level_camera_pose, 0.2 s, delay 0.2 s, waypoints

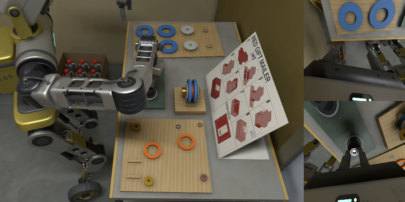R -11 813 697, 1 100 0, 94 -1 -33, 25. L -126 768 1123, 0 100 0, -27 0 -96, 83. Base. Camera 909, 0 80 60, 100 0 0
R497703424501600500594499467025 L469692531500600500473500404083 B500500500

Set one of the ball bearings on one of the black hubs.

R497705424500600500594500467032
